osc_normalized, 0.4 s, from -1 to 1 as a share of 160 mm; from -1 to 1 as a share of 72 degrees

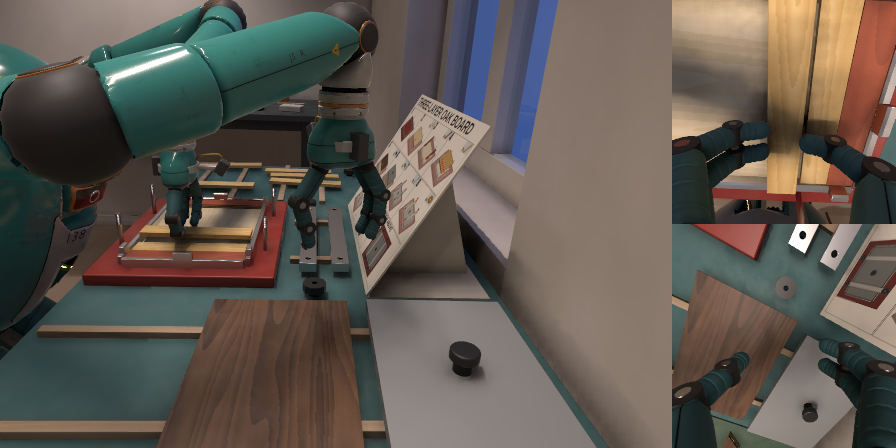R 569 -279 952, 1 -2 -100, 90 43 0, 71, tips 0 -45 145, 12 44 146, -12 44 147. L 328 -56 863, 0 1 -100, -8 -100 -1, 27, tips 0 23 130, 12 -21 131, -12 -21 131. Base. Camera 492 -827 1178, 12 92 -36, 99 -12 4

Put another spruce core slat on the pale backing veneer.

[0.000, 0.000, 0.000, 0.000, 0.000, 0.000, -0.13, 0.000, 0.000, 0.000, 0.000, 0.000, 0.000, 0.000, 0.000, 0.000, -0.004, -0.042, -0.053, 0.000, 0.000, 0.000, 0.81, 0.000, 0.000, 0.000, 0.000, 0.000, 0.000, 0.000, 0.000, 0.000, 0.000, 0.000, 0.000]
